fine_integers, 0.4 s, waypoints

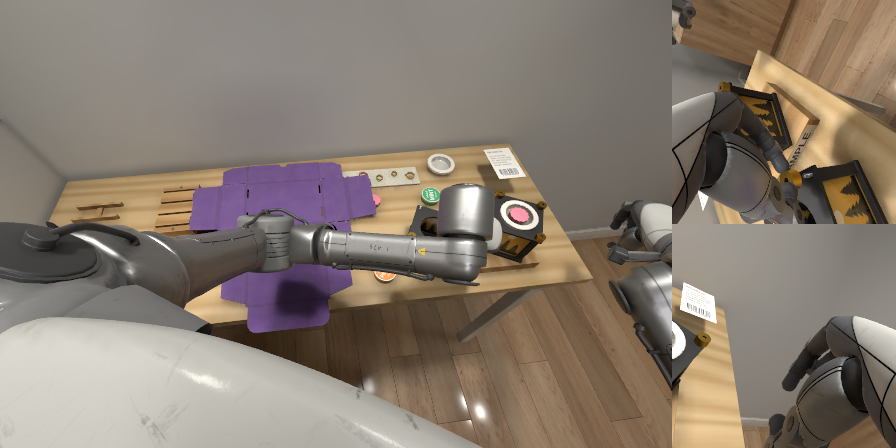R 625 -336 993, 31 -5 -95, 95 0 31, 14, tips 16 29 122, 18 72 124, 7 47 80, -11 43 71. L 537 -72 927, 34 34 -88, -35 91 22, 4, tips 17 -36 123, 19 -64 124, 7 -48 71, -11 -46 63. Base. Head 24 56. Camera 120 27 1510, 51 23 -83, 40 -92 0
62492,-33571,99290,20355,20258,2614,1395,1619,2940,12232,1762,7216,12380,681,4693,8009,-1066,4344,7128,53708,-7214,92747,-4206,26729,4035,359,1725,-3606,12252,1883,-6405,12388,728,-4766,7089,-1101,-4581,6308,0,0,0,4149,9774

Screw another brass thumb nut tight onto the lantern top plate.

62496,-33567,99291,20352,20257,2606,1386,1647,2967,12253,1765,7233,12385,664,4710,8043,-1065,4320,7097,53691,-7110,92586,-4205,26735,4031,0,1627,-4089,12098,1905,-6025,12279,729,-4766,7100,-1101,-4561,6229,3,0,-1,4128,9774
